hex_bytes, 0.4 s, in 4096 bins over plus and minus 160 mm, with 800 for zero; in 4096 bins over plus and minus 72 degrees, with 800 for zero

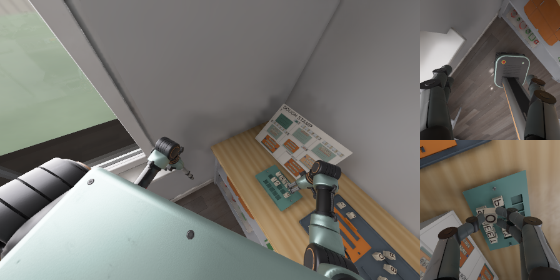R 448 748 220, -1 100 0, -98 -1 -22, 17, tips 0 -17 145, 12 17 146, -12 18 146. L -162 690 288, 0 100 0, 92 0 -39, 126, tips 0 75 145, 12 -74 147, -12 -74 147. Base. Camera 844, 0 81 58, 100 0 0

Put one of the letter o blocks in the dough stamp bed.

43A9CD8328098036CEFBC8008008008008008008007F48018007FA802800800800000800800800800800800800800800800800800
